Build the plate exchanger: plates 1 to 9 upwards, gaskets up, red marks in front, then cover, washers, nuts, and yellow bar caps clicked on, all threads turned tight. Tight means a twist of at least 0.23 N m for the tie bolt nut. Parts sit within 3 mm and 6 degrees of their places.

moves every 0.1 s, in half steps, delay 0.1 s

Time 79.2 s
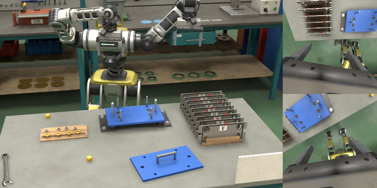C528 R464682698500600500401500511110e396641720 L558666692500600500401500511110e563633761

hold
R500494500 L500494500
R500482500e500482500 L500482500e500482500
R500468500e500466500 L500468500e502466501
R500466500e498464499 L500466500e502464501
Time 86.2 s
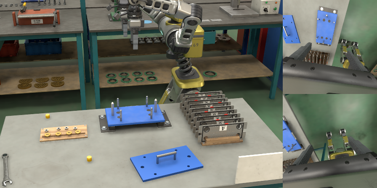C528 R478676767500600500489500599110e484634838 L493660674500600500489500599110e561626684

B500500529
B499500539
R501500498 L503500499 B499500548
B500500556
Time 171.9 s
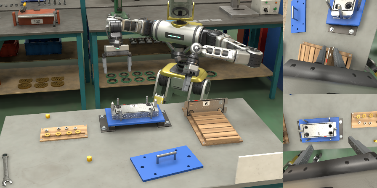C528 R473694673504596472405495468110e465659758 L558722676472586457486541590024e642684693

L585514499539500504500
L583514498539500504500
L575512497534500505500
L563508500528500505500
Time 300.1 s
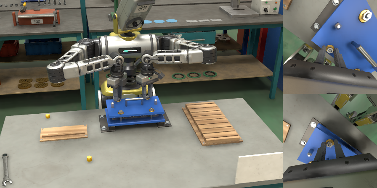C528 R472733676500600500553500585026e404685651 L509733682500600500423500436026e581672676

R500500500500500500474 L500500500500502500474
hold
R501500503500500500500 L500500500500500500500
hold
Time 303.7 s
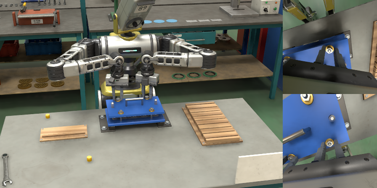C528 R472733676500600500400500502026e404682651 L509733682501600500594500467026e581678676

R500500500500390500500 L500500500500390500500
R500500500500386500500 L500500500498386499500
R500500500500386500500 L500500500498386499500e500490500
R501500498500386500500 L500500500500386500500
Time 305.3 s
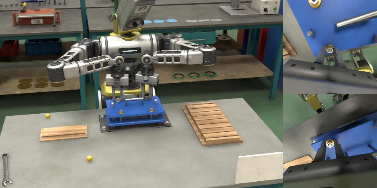C528 R472733676500600500600500508026e404684651 L509733681500600500403500523026e581674676

R500500500500386500500 L500498500499386502500
R500500500500392500500 L500498500499394502500
R500500500500432500500 L500500500500432500500
R500500500500474500500
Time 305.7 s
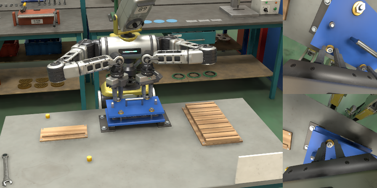C528 R472733676500600500557500582026e405685651 L509733681500600500420500440026e581673676

hold
L500502500500500500500
R500500500500502500474 L500502500500500500474
hold
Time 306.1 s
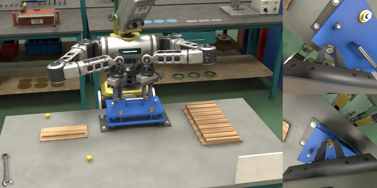C528 R472733676500600500553500585026e405685651 L509733681500600500423500436026e581673676

hold
hold
R501500503500506500500 L500500500500508500500
R501500503500546500500 L499500502500546500500e501496498
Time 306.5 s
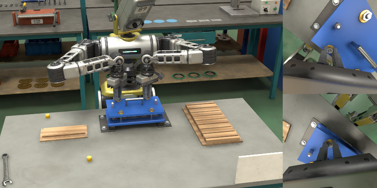C528 R472733676500600500553500585016e405685651 L509733681500600500423500436016e581673676

R501500503501588498500 L499500502500588500500
R501500503501610498500 L499500502500610500500
R501500503500616500500 L501500503500614500500
R501500503500614500500 L501500503500616500500
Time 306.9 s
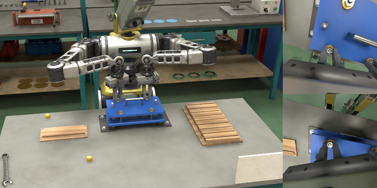C528 R472733676500600500593500537016e405684651 L509733681500600500400500494016e581674676

R499500502500614500500 L501500503500616500500
R499500502500614500500e500492500 L501500503500614500500e502502501
R499500502500616500500 L501500503500614500500
R499500502500616500500 L502500501500614500500
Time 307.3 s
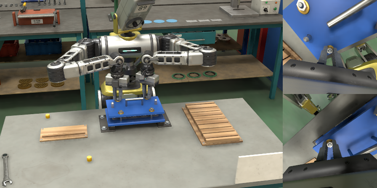C528 R472733676500600500590500456016e405683651 L509733681500600500429500570016e581675676

R499500502501614498500 L502500501501614498500
R499500502501614498500 L502500501501614498500
R499500502500614500500 L502500501500614500500e502502501
R499500502500614500500 L502500501500614500500
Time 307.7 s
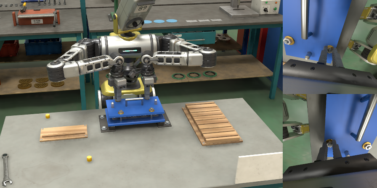C528 R472733676500600500537499407016e404683651 L509733681500600500494500600016e581677676

R499500504500614500500 L502500501500614500500
R499500504500614500500 L502500501500616500500
R499500504500614500500e496492499 L502500501500616500500
R499500504502614501500 L502500501500614500500
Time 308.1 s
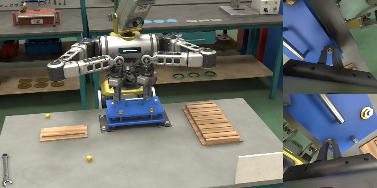C528 R472733675500600499456499410016e405683651 L509733681500600500570500571016e581677676

R499500504503616499500 L502500501500614500500
R499500504501616498500 L502500501500614500500
R499500504501606498500 L502500501500608500500e502500501
R499500504502568501500 L502500501500568500500
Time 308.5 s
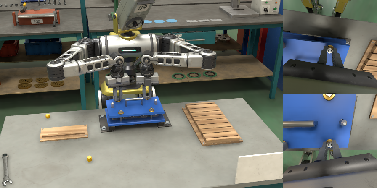C528 R472733675500600499404500474016e404682651 L509734682500600500600500495016e581679675

R501500504502526501510 L500500500500526500510
hold
hold
hold
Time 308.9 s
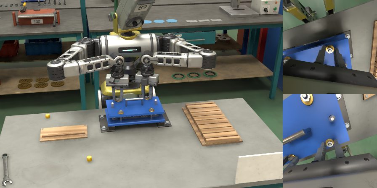C528 R472733676500600499400500504026e405682651 L509734682500600500594500465026e581678675

R498500499500492500500 L500500500500492500500
R498500499500454500500 L500498500500454500500
R500500500500412500500 L500498500500412500500
R500500500500390500500 L500500500500390500500
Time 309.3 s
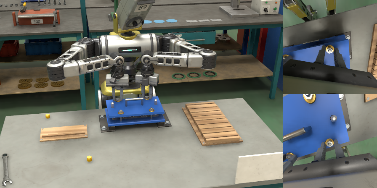C528 R472733676500600500402500481026e404683651 L509733682500600500599500487026e581678676

R500500500500386500500 L500500500500386500500e497490501
R500500500500386500500e502496501 L500500500500386500500
R500498500500386500500 L500500500500386500500
R500498500500386500500 L500500500500384500500
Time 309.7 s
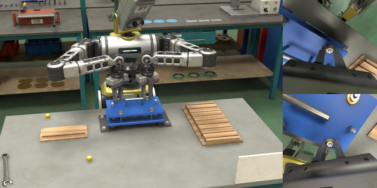C528 R472733676500600500448500415026e404682651 L509733681500600500576500565026e581677676

R500500500500386500500 L500500500501384498500
R500502500500384500500 L500500500501386498500
R500500500499384502500 L500500500500386500500
R500500500499386502500 L500500500500386500500e504490501
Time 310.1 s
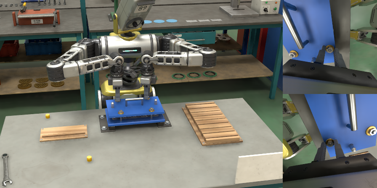C528 R472733676500600500519500402026e404683651 L509733681500600500513499599026e581677676

R500500500500386500500 L500500500500386500500
R500500500500386500500 L500500500500386500500
R500500500500386500500 L500502500500386500500
R500500500500386500500e502496501 L500500500500386500500
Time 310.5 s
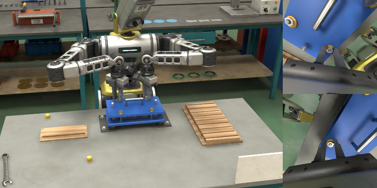C528 R472733676500600500585500448026e404684651 L509733682500600500435500576026e581675676

R500500500500386500500 L500500500500386500500e497490501
R500500500500386500500 L500500500500386500500
R500500500500386500500 L500500500500386500500
R500500500500386500500 L500500500500386500500
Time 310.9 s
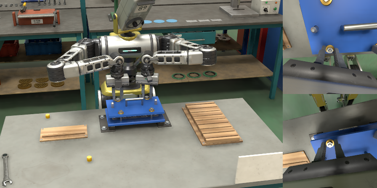C528 R472733676500600500596500529026e404684651 L509734682500600500400500503026e581674676

R500500500500392500500 L500500500500392500500
R500500500500432500500 L500500500500432500500
R500500500500474500500 L500500500500474500500
hold
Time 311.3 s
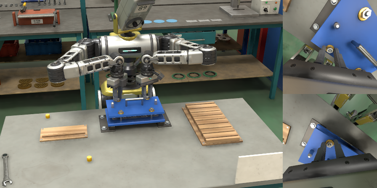C528 R472733676500600500554500584026e405685651 L509734682500600500422500437026e581673676

hold
R500500500500502500474 L500500500500502500474
hold
hold
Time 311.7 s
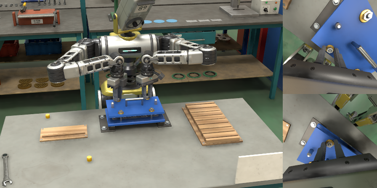C528 R472733676500600500553500585024e405685651 L509734682500600500423500436021e581673676

hold
R501500503501506498500 L502500501500506500500
R501500503501546498500 L502500501500546500500e497494501
R501500503500590500500 L502500501500590500500
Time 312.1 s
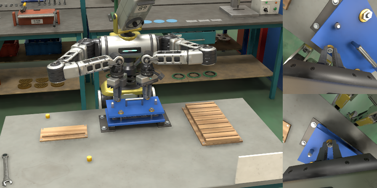C528 R472733676500600500554500584016e404685651 L509734681500600500422500437016e581673676

R501500503500610500500e503492499 L502500501500610500500
R502500501500614500500 L502500501500614500500
R502500501500614500500 L502500501500614500500
R500500500501614498500 L500500500500614500500
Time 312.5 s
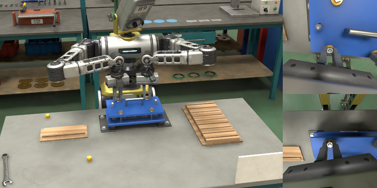C528 R472733676500600500596500527016e405684651 L509734681500600500400500505016e581674676

R500500500501616498500 L500500500500614500500e503500499
R500500500500616500500 L500500500500616500500
R499500502500614500500 L502500501500616500500
R499500502500614500500 L502500501500614500500
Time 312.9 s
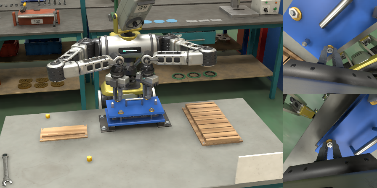C528 R472733676500600500578500438016e404683651 L509734681500600500445500584016e581676676

R497500501500614500500 L502500501500614500500
R497500501500614500500 L500500500500614500500
R497500501500616500500e497494501 L500500500500614500500e500500500
R497500503500616500500 L502500501500614500500
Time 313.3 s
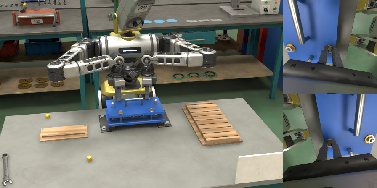C528 R472734676500600499506499400016e404683651 L509734681500600500525500597016e581677676

R497500503500614500500 L502500501500616500500
R497500503502614501500 L502500501500616500500
R499500504502614501500 L502500501500614500500
R499500504502614501500 L502500501500614500500
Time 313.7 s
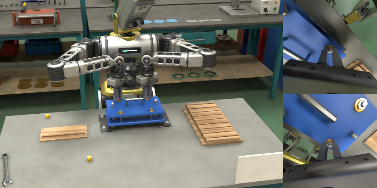C528 R472734675500600499438499422016e405683651 L509734681500600500584500555016e581678676

R499500504503614499500e497494501 L502500501500614500500e502500501
R498500506501608498500 L502500501500608500500
R498500506500568500500 L502500501500570500500
R500500506502526501510 L502500501500526500510
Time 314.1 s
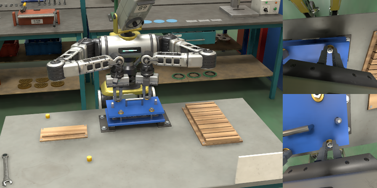C528 R472734675500600499400500492016e404682651 L509734681500600500597500477016e581678676

hold
R499500502
hold
R501500498500492500500 L498500499500492500500
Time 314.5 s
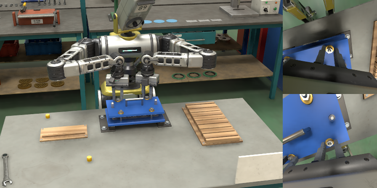C528 R472734676500600500400500504026e404682651 L509734681500600500594500465026e581679676

R500500500500454500500 L499500502500454500500
R500500500500410500500 L500500500500412500500
R500500500500390500500 L500500500500390500500
R500500500500386500500 L500500500500386500500e502492501
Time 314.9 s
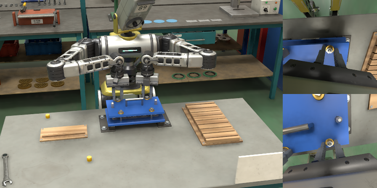C528 R472734676500600500404500471026e404683651 L509734682500600500600500497026e581679676

R500500500500386500500 L500500500500386500500
R500500500500386500500 L500500500500386500500
R500500500500386500500 L500500500500386500500
R500500500500386500500 L500498500500386500500e497490501
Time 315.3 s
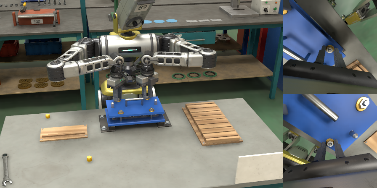C528 R472734676500600500457500410026e404683651 L509734681500600500569500572026e581678676

R500500500500386500500e500498500 L500500500500386500500
R500500500500386500500 L500500500500386500500
R500498500500386500500 L500498500500386500500
R500500500500386500500 L500500500500386500500
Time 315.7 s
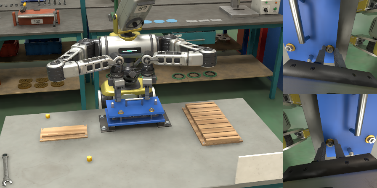C528 R472734676500600500548500412026e404684651 L509734682500600500482500598026e581676676

R500500500500386500500 L500500500500384500500
R500500500498384499500 L500500500500384500500e502490501
R500500500498384499500 L500500500500386500500
R500500500500386500500e500496500 L500500500500386500500
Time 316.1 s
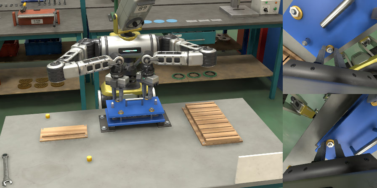C528 R472734676500600500594500467026e404684651 L509734681500600500420500561026e581675676

R500500500500386500500 L500500500500386500500
R500500500500386500500 L500500500500386500500
R500500500500386500500 L500500500500386500500
R500500500500394500500 L500500500500394500500
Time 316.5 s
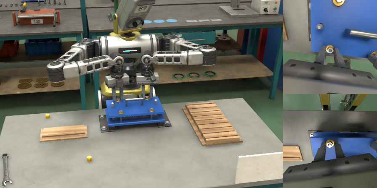C528 R472734676500600500582500557026e404684651 L509734682500600500404500472026e581674676

R500500500500432500500 L500500500500432500500e500492500
R500500500500474500500 L498500499500474500500
hold
hold
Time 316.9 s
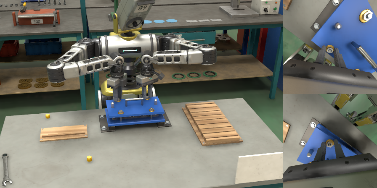C528 R472734676500600500553500585026e404685651 L509734681500600500423500436026e580673676

R500500500500500500474 L502500501500500500474
hold
hold
hold
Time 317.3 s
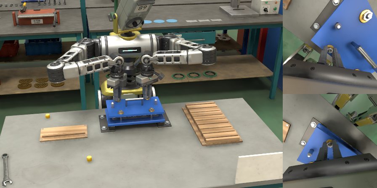C528 R472734676500600500553500585016e404685651 L509734681500600500423500436016e581673676

R501500503500508500500 L500500500500508500500
R501500503500548500500 L500500500500548500500
R501500503500590500500 L500500500500590500500
R501500503500610500500e503494499 L500500500500610500500
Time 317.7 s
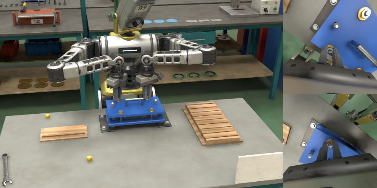C528 R472734676500600500570500571016e404685651 L509734681500600500411500455016e581674676

R502500501500614500500 L502500501500614500500e504504501
R502500501500616500500 L502500501500614500500
R500500500500616500500 L501500503500614500500
R500500500500616500500 L501500503502614501500
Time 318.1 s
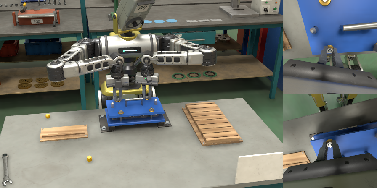C528 R472734676500600500600500496016e404683651 L509734681500600500406500535016e581675676

R499500502500616500500 L502500501500616500500
R499500502500616500500 L502500501500616500500
R499500502500614500500 L502500501501616498500e498498499
R497500501500614500500 L502500501501614498500
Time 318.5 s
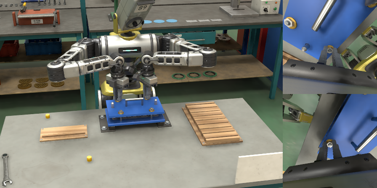C528 R472734676500600500571500430016e405683651 L509734681499600500454500589016e581676676

R497500501500616500500 L502500501500614500500
R497500501500616500500 L502500501500616500500
R497500503500614500500 L502500501500616500500
R497500503500614500500e496492501 L502500501501614498500
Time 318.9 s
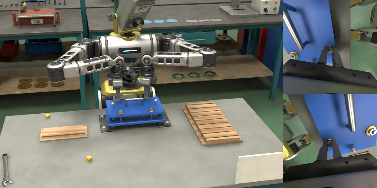C528 R472734676500600500496500400016e404684651 L509734681500600500535500594016e581677676

R497500503500616500500 L502500501500614500500
R499500504500616500500 L502500501500616500500
R499500504502616501500 L502500501500616500500
R499500504502614501500 L502500501498616499500
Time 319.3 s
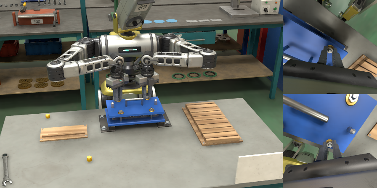C528 R472734675500600499423500436016e404683651 L509734681500600501593500537016e581678676

R498500506503606499500e497494501 L502500501498608499500
R498500506503568499500 L502500501500568500500e496494501
R500500506502528501500 L502500501500526500500
hold
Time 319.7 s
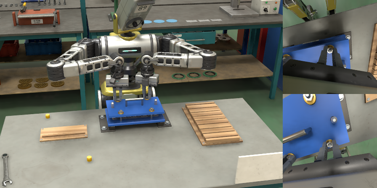C528 R472734675500600499400500501016e404682651 L509734681500600500595500468016e581679676

hold
R501500504502500501510 L502500501501500498510
hold
R499500502500498500500 L500500500500500500500
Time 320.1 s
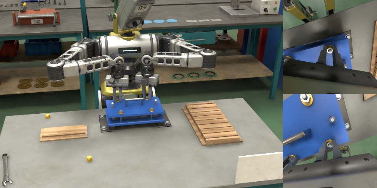C528 R472734676500600500400500504026e404682651 L509734681500600500594500466026e581678676

hold
R500500500500492500500 L498500499500492500500
R500500500500454500500 L500500500500454500500
R500500500500412500500 L500500500500412500500
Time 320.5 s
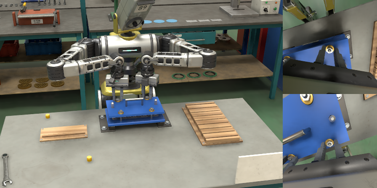C528 R472734676500600500400500497026e404682651 L509734681501600500596500471026e581678676

R500500500500390500500 L500500500500390500500
R500500500500386500500 L500500500500386500500
R500500500500386500500 L500500500498386499500
R500500500500386500500 L499500502498386499500e498490499
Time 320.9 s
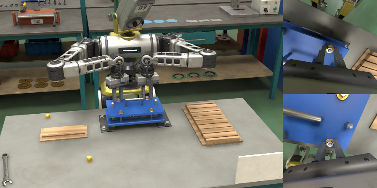C528 R472734676500600500431500427026e404683651 L509734681500600501588500548026e581678676

R500500500499386502500 L500500500500386500500
R500500500499386502500 L500500500500386500500
R500500500500386500500 L500500500500386500500
R500500500500386500500 L500500500500386500500e502494501
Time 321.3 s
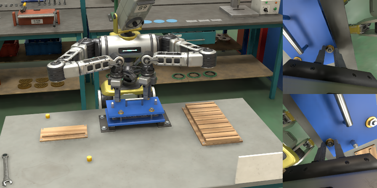C528 R472734676500600500498500400026e405684651 L509734682500600500533500594026e581677676

R500500500500386500500 L498500499500386500500
R500500500500384500500 L500500500500386500500
R500500500500386500500 L500500500500386500500e504492501
R500500500500386500500e500496500 L500500500500386500500
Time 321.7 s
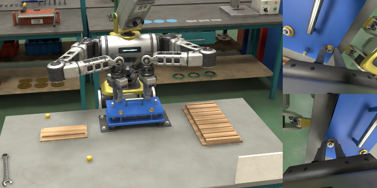C528 R472734676500600500573500432026e404684651 L509734681500600500453500588026e581676676

R500500500500386500500 L500500500500386500500
R500500500500386500500 L500500500500384500500
R500500500500386500500 L500500500500384500500
R500500500500386500500 L500500500500386500500
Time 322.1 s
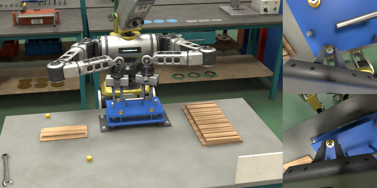C528 R472734676500600500600500508026e404684651 L509734682500600500403500523026e581675676

R500500500500386500500 L500500500500386500500e497488501
R500500500500392500500 L500500500500394500500
R500500500500432500500 L500498500500432500500
R500500500500474500500
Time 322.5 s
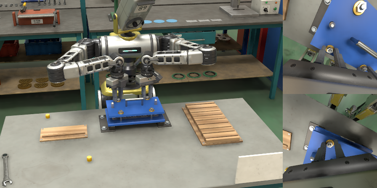C528 R472734676500600500562500578026e404685651 L509734681500600500416500445026e581673676

L500500500
L500502500500500500500
R500500500500500500474 L500502500500500500474
L500500500
